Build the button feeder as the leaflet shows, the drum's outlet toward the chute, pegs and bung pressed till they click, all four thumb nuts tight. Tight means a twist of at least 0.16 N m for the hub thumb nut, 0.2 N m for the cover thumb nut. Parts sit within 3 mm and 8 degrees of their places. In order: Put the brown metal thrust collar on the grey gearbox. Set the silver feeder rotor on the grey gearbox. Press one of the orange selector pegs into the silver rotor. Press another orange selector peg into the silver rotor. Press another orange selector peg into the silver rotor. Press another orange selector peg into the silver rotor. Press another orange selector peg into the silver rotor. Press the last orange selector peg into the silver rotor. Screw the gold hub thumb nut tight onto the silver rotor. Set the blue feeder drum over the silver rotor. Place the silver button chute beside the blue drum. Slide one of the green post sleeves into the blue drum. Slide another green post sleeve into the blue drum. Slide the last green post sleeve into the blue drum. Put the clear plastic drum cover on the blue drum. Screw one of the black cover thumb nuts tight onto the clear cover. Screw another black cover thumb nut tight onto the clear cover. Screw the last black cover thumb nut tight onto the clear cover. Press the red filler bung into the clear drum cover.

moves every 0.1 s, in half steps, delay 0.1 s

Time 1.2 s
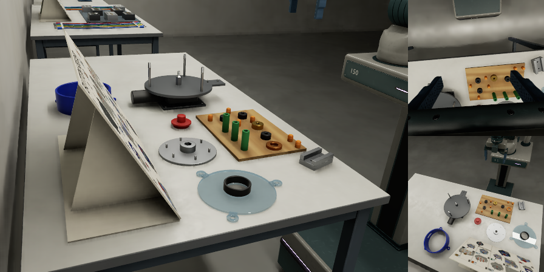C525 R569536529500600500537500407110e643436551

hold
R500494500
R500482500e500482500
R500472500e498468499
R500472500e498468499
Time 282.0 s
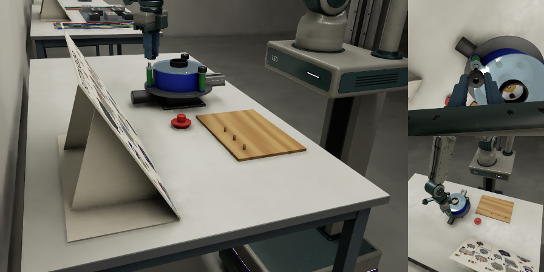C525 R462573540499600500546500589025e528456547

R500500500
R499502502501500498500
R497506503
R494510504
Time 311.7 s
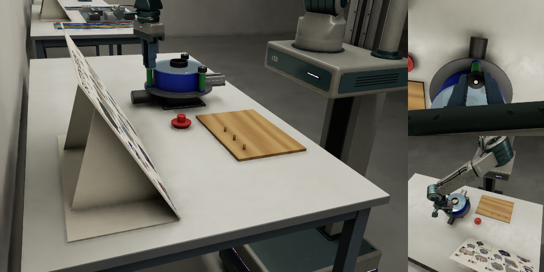C525 R460580541501600499460501592026e530490499

R498498499502564501500e503520486
R498498499501554503500
R498498499501552503500
R498498499502552501500
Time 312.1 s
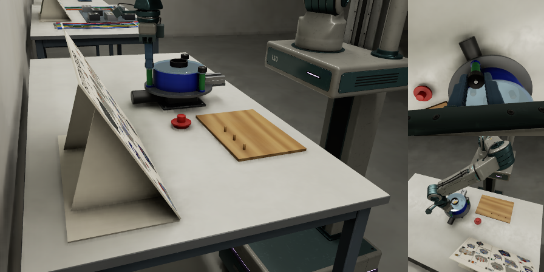C525 R460580541501600499503501600026e530493497

R498498499502550501500
R498498499502532501500
hold
hold
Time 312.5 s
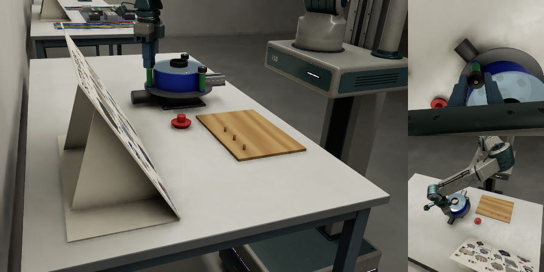C525 R460580541501600500526500596026e530494497

R500500500500500500500
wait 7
R500500500500500500510
hold
R500498500
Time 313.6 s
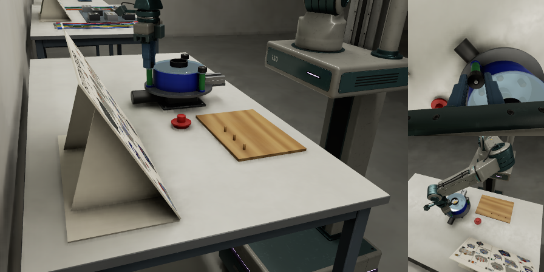C525 R460580541501600499527500596036e530494497

R499498502502500501500
R499498502
hold
R500500500
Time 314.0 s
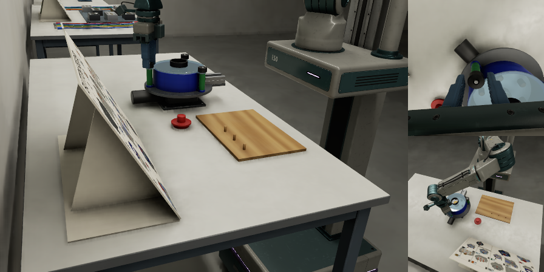C525 R460580541501600500527499596036e531494496

hold
R501486498
R501466498
R507454492500490500500
R512452483500476500500
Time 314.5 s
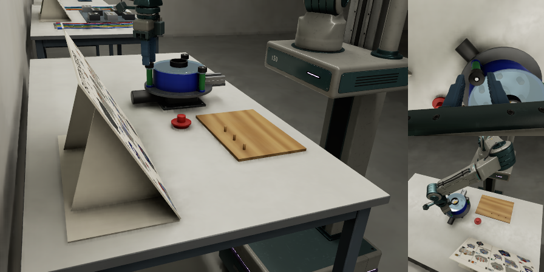C525 R460575540501600500526499597036e533490496

R516460474498468499500
R519470471498464499500e529476489
R522482467500460500500
R523490466500458500500
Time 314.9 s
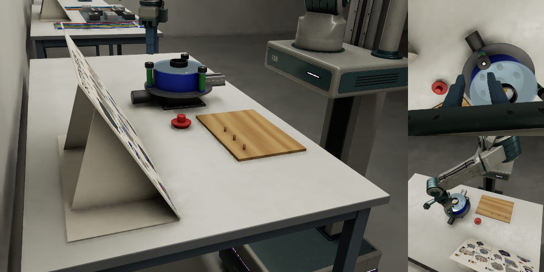C525 R464568535500600500501500600036e539484494

R523496464500456500500
R525502460500450500500
R528508455501446498500
R529514453501444498500e532488486
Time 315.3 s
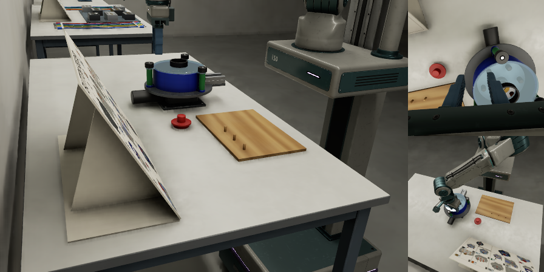C525 R470567526500600500465500594036e546479492

R529520453500442500500e532492486
R529524453498442499500e529492489
R531528454498444499500
R529532453500444500500
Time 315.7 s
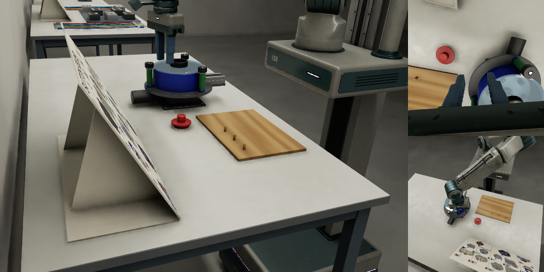C525 R476572516500600500429501570036e553478490

R531538454500444500500
R532546452500442500500
R528556455500444500500
R525564458500450500500e506522483
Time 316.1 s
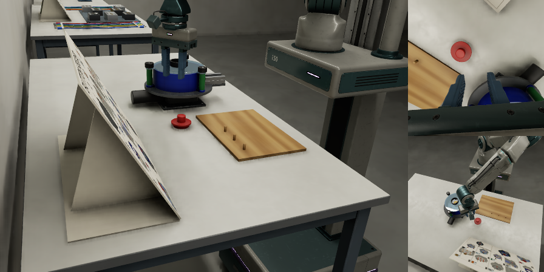C525 R483581505500600500406500534036e557478488

R519562469500462500500e500528483
R513554481500478500500
R505534493498492499500
R502514501
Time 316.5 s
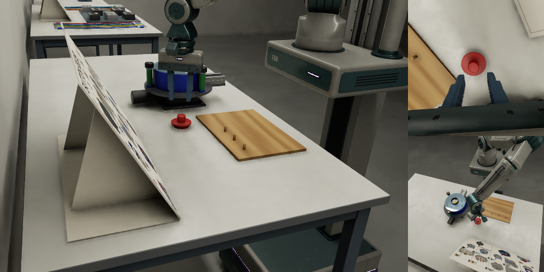C525 R487594500500600500401500510036e556483485

R500502500500500500500
hold
hold
R500502500500498500500
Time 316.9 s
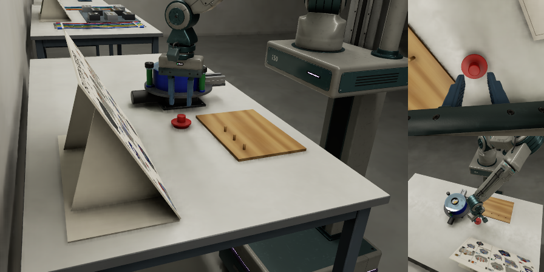C525 R487595500500600500400500510036e556483485

R502506501500492500500
R503508499500490500500
R503510499500490500500
R502510501500488500500
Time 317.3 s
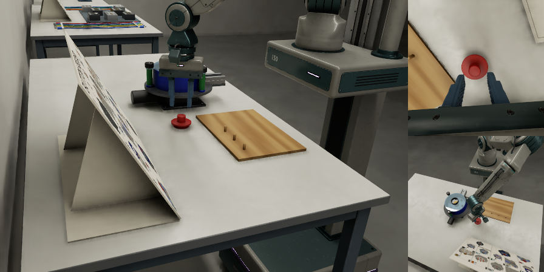C525 R487596499500600500400500504036e555484485

R502510501500488500500
R502512501500488500500
R502514501500488500500
R500520500500492500500
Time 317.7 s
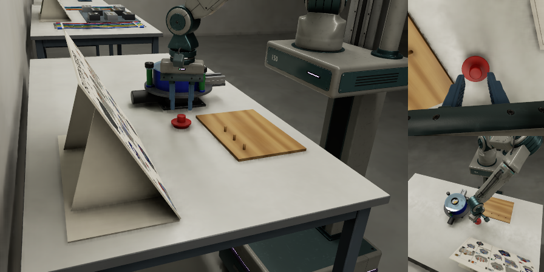C525 R488599499500600500400500495036e554484485

R500526500
R500530500
R500528500e494522494
R500520500
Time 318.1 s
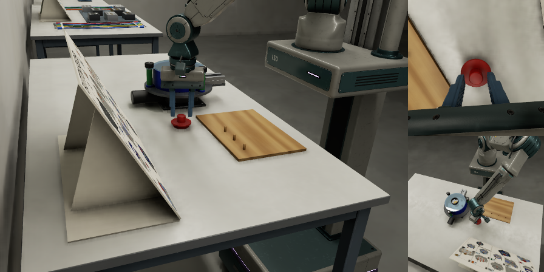C525 R488604499500600500400500493036e552488485

hold
hold
R500500500500500500464
R500500500
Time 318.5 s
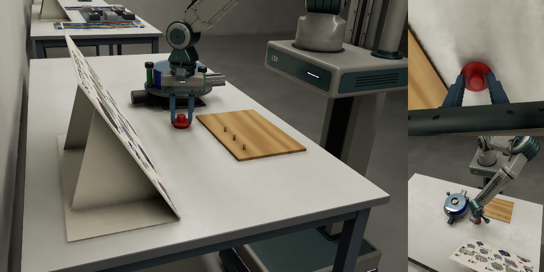C525 R488606499500600500400500493033e552489484

hold
hold
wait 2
R499478502
R499454508
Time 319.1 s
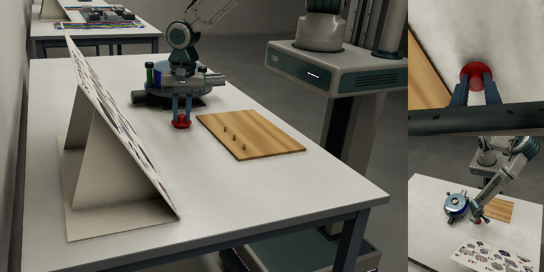C525 R488604499500600500400500493022e552488485

R498430523
R498414537
R495410551e514442528
R494412559e511448529
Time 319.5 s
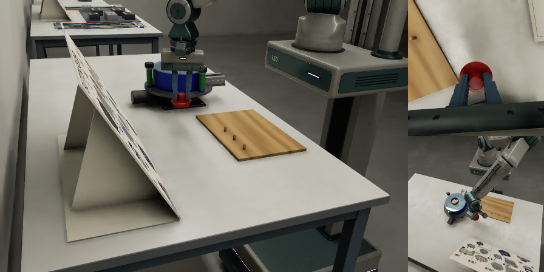C525 R487587507500600500400500493022e555476490

R492416565e507448534
R492420571e504450537
R493426580e497456539
R492436584
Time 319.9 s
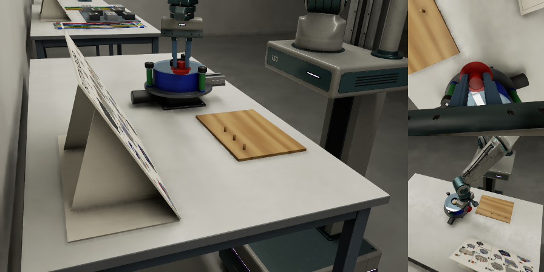C525 R485569523500600500400500493022e556465498

R490452590
R490468596
R490496590
R493520576e455508525
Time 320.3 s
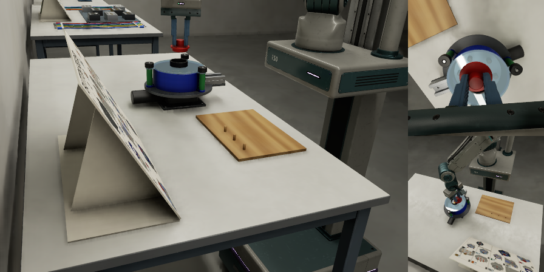C525 R483563542500600500400500493022e550459507

R496534549
R498536525
R500524511
hold
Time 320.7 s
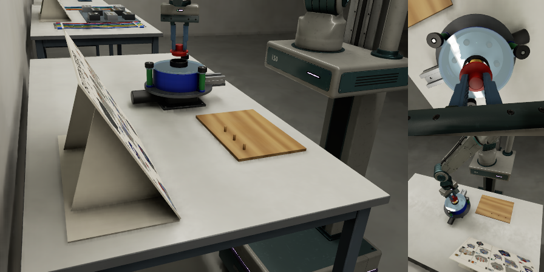C525 R482570550500600500400500493022e543462509

hold
hold
R498502499
R498506499
R498510499
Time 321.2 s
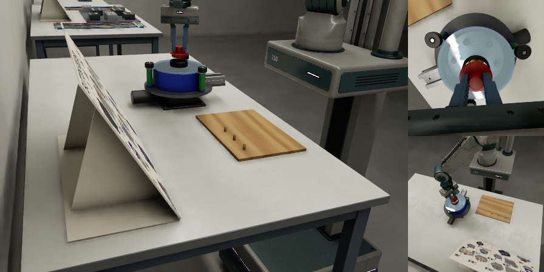C525 R482570550500600500400500493022e543463509

R500510500
R500510500
R501508498
R501506498
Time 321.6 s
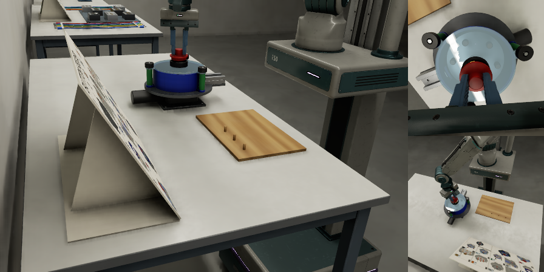C525 R482572549500600500400500493022e542464509

R500506500
R499506502
R500504500
R500506500
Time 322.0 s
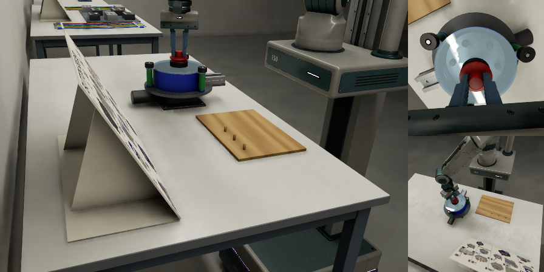C525 R482574549500600500400500493022e541464509

R500510500
R500512500
R500510500498500499500
R500514500
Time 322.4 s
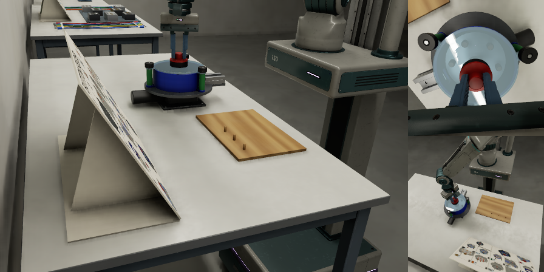C525 R482575549499600500400499493022e540465509

R500518500
R500520500
hold
R500516500
R500512500
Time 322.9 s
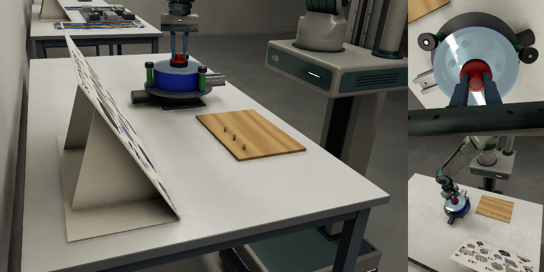C525 R482575550500600499400499493022e540465509

R500506500
R500504500
R500502500
hold
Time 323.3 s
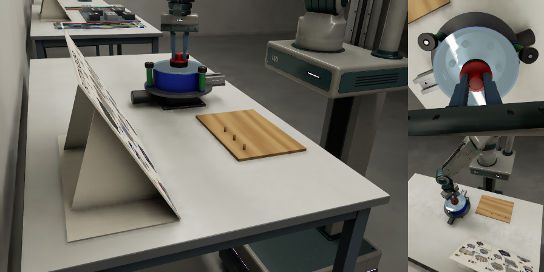C525 R482575550500600499400500493022e540465510

hold
R498502499501500498514
hold
hold
hold
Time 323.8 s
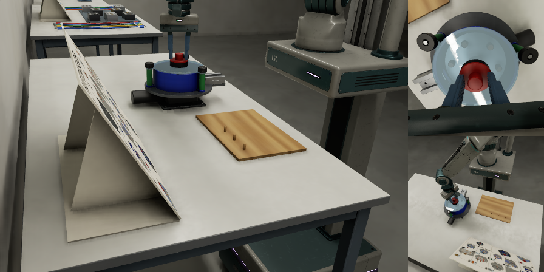C525 R482576549500600500400500493036e540465509

hold
hold
R500482500
R502460501e522484499
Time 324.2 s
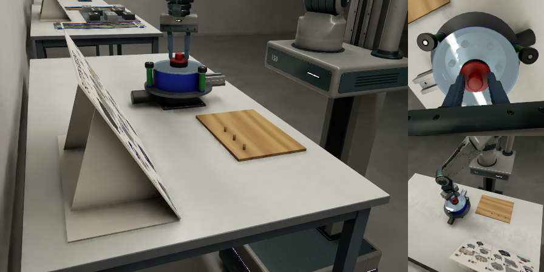C525 R482574549500600500400500493036e541464509

R502438501e532474500
R500424500e539468505
R498416499e540466508
R500420500500500500500
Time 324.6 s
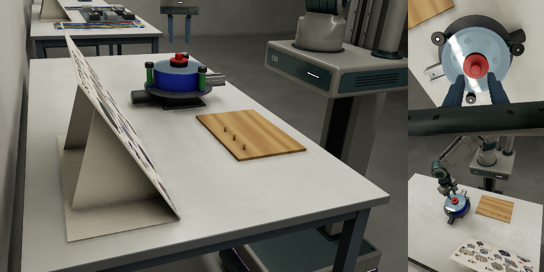C525 R482558549500600500400500493036e548458510

R500436500
R500456500
R498478499
R500494500
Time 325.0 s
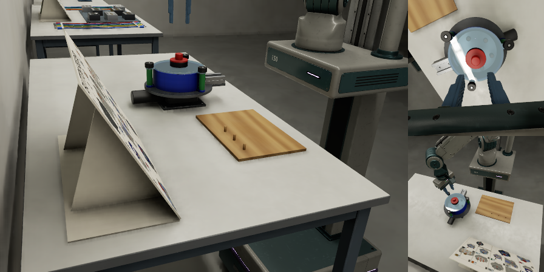C525 R482548549500600500400500493036e553454512

hold
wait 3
R501502498
hold
hold
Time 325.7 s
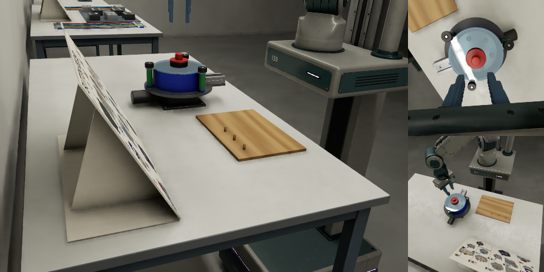C525 R482548549500600500400500493036e553454512

hold
hold
hold
hold
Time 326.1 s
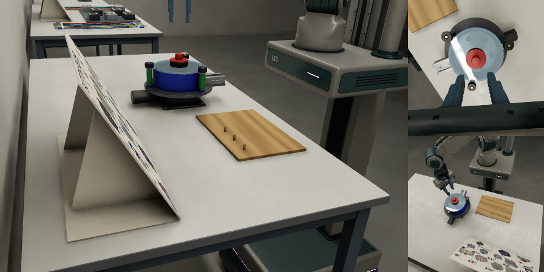C525 R482548549500600500400500493036e553454512

hold
hold
hold
hold
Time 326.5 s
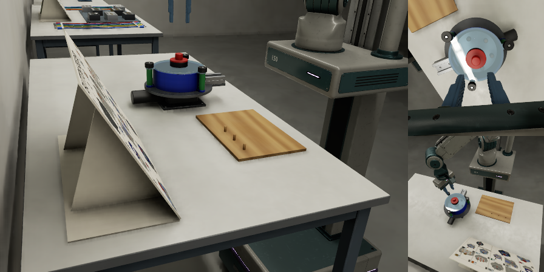C525 R482548549500600500400500493036e553454512

done
